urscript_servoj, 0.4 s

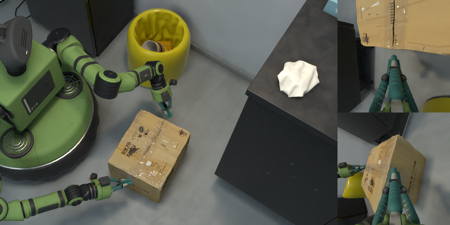R joints 64 49 -89 102 -120 6 -150, 563 -40 219, 54 77 -35, 69 -64 -35, 2. L joints 106 -19 126 111 121 75 20, 529 306 211, 55 -27 -79, -76 -55 -34, 2. Torso joints 19. Camera 925 -465 1954, -21 40 -89, 84 55 5
servoj([1.1103, 0.8520, -1.5551, 1.7799, -2.0859, 0.0996, -2.6165]) # right
rq_move(250) # right
servoj([1.8549, -0.3366, 2.1926, 1.9331, 2.1064, 1.3173, 0.3424]) # left
rq_move(250) # left
set_torso([0.019])

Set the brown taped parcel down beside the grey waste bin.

servoj([0.9632, 0.7683, -1.4762, 1.6909, -2.1672, 0.0857, -2.6442]) # right
rq_move(255) # right
servoj([1.7956, -0.3608, 2.2420, 1.9204, 2.1943, 1.2799, 0.3149]) # left
rq_move(254) # left
